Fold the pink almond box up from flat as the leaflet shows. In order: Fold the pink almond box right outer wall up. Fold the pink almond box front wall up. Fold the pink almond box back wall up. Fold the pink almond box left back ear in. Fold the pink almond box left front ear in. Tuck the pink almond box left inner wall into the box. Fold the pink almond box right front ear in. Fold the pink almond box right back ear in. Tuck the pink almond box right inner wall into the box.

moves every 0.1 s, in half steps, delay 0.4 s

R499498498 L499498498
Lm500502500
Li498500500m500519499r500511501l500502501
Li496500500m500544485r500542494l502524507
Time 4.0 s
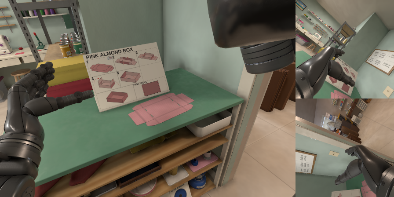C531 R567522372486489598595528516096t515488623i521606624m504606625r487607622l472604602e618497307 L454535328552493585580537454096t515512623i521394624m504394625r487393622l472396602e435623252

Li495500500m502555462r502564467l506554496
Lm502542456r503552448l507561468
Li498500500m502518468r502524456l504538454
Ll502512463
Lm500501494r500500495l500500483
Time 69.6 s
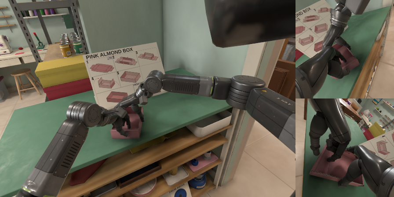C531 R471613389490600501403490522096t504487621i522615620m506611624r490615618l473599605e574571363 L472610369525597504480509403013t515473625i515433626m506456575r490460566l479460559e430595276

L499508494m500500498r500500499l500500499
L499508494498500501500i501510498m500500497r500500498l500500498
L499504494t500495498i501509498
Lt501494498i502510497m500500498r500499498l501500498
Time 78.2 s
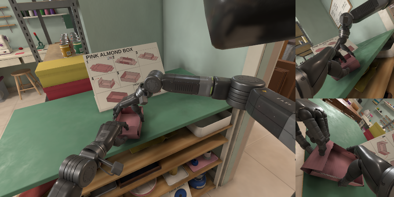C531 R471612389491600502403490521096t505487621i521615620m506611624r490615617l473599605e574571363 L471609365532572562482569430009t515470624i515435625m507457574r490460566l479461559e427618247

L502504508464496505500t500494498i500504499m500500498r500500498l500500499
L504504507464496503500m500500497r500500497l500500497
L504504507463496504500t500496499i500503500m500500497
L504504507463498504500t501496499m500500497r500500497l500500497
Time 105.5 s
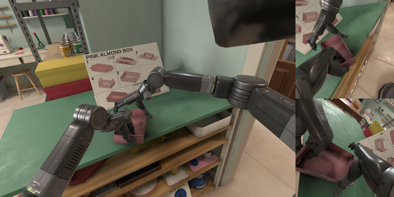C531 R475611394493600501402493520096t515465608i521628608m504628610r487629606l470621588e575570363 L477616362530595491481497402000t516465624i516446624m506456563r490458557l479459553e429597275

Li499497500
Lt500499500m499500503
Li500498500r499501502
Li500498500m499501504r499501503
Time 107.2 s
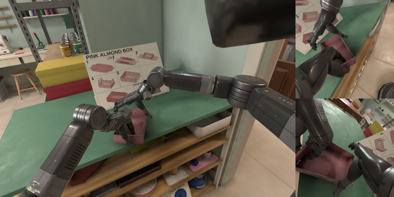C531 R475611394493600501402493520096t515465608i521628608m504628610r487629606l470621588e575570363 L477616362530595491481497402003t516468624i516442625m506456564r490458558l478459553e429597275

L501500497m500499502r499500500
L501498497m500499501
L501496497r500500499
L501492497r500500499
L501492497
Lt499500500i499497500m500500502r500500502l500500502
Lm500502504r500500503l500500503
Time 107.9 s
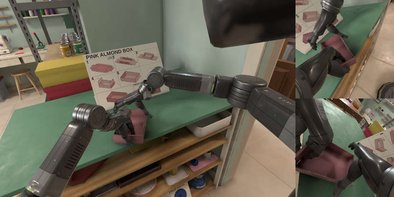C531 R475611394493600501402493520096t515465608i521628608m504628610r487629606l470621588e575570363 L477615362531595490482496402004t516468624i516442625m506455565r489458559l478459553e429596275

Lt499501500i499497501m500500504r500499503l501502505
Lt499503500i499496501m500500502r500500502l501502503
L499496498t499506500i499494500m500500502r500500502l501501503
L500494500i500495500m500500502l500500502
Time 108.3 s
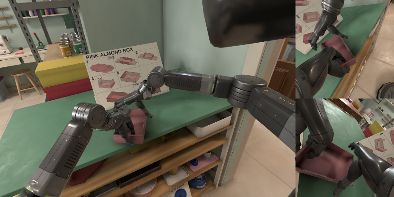C531 R475611394493600502402493520096t515465608i521628608m504628610r487629606l470621588e576570364 L477614362531595490481496402004t516468624i516441625m506455567r490458560l478459554e429596275

L502490499m500500502r500500502
L501488497m500500502r500501501
L501486497m500500502r500501501
L499484498r500501501
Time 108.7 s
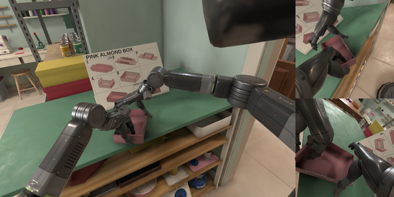C531 R475611394493600501402493520096t515465608i521628608m504628610r487629606l470621588e576570364 L477614362531595490482496402010t515472624i515436625m506456571r490458563l479461558e429596275

Lm500500502
Lr500501501
L501498497
hold
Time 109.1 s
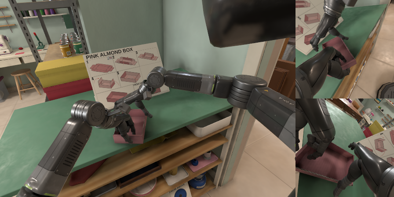C531 R475611394493600501402493520096t515465608i521628608m504628610r487629606l470621588e576570364 L477612362531595490481496402014t515474624i515433626m506456573r490459565l478461560e429595275

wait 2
R509458495502510508500t500498498i500502499m500502499r500502498l499503496e520480502 L496496500513500506500
R520420490507520516500e548464502 L490496503526498512500
R537410485510522520500 L493494511530498512500
R553420480507522519500m500501499l499503496 L499494522527500507500
R567430479507524519500 L501496530524498505500
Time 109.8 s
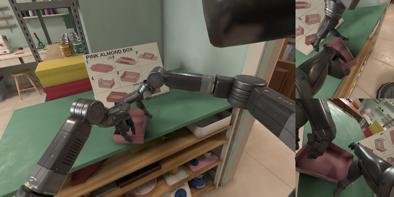C531 R475611394493600501402493520096t515465608i521628608m504628610r487629606l470621588e576570364 L477611362531595490481496402014t515474624i515433626m506456575r490460566l478461560e429594276

R571444479507522519500l499503496 L504494530524498505500
R560460480505516516500l499503496 L505496520521498504500
R545474482503512510500 L503496512515498502500
R523486488 L500498507510500501500
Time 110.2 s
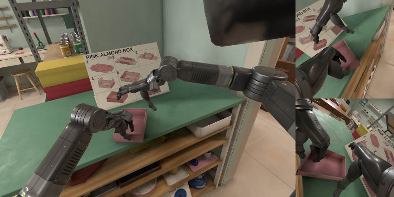C531 R482594391480598509409478535096t515464606i521630607m504630609r487631604l470622587e590564363 L475610366524597510482514403014t515474624i515433626m506456575r490460566l478461560e428597272

R507496496500502500500 L498498501
R499498498
R499498498
L500492493
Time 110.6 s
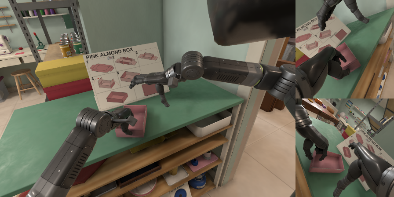C531 R495585388470594517418466545096t515463606i521630607m504631608r487631604l470623586e606563359 L476609372520595524483528405014t515474624i515433626m506456575r490460566l478461560e429600272

L494464474503500501500e478486487
L485434451508500502500
L480430431511502503500
L478438420510504501500
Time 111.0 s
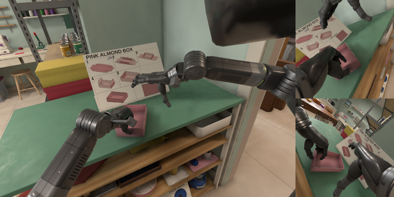C531 R496585388470594517418466546096t515463606i521630607m504631608r487631604l470623586e607563359 L475609372520594526482529406014t515474624i515433626m506456575r490460566l478461560e429600271

L475448415508502502500
L476458417508502502500
L480468431508502502500
L485476448505502501500
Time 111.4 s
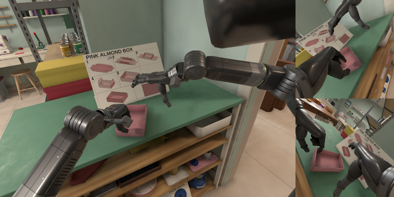C531 R496584388470594517418466546096t515463606i521630607m504631608r487631604l470623586e607563359 L473599363519593530481534408014t515474624i515433626m506456575r490460566l478461560e423597266

L493488472
L498496489
hold
hold
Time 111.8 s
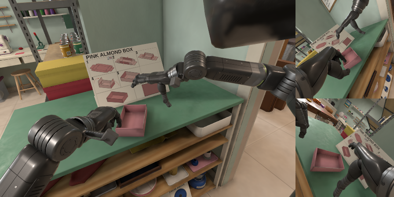C531 R496584388470594517418466546096t515463606i521630607m504631608r487631604l470623586e607563359 L468589346518591537480540411014t515474624i515433626m506456575r490460566l478461560e415596253

hold
hold
L499496498
hold
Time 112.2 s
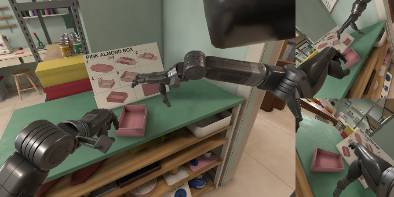C531 R496585388470594517418466546096t515463606i521630607m504631608r487631604l470623586e607563359 L467588343518591537479541411014t515474624i515433626m506456575r490460566l478461560e413595250

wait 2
Lt500505500i499495500
Lt500511500i499489500
Lt501516500i500484500
Lt500516500i500484500
hold
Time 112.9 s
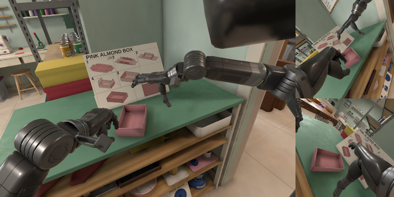C531 R496584388470594517418466546096t515463606i521630607m504631608r487631604l470623586e607563359 L467588343518591537479541411014t515474624i515433626m506456575r490460566l478461560e413595250

Lt500506500
hold
hold
hold
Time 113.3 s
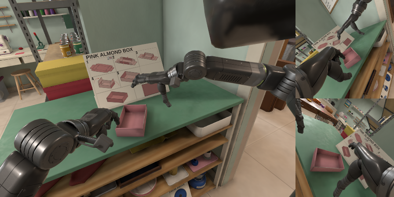C531 R496584388470594517418466546096t515463606i521630607m504631608r487631604l470623586e607563359 L467588343518591537479541411040t515491624i515415626m506456575r490460566l478461560e413595250

hold
hold
hold
hold
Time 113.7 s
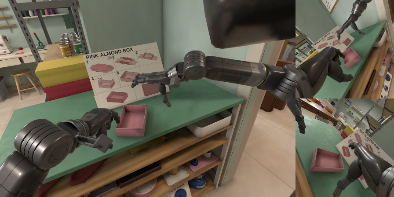C531 R496584388470594517418466546096t515463606i521630607m504631608r487631604l470623586e607563359 L467588343518591537479541411045t515495624i515413626m506456575r490460566l478461560e413595250

hold
hold
hold
hold
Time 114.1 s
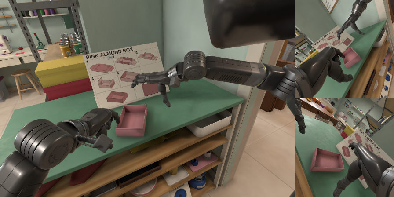C531 R496584388470594517418466546096t515463606i521630607m504631608r487631604l470623586e607563359 L467588343518591537479541411045t515495624i515413626m506456575r490460566l478461560e413595250

done
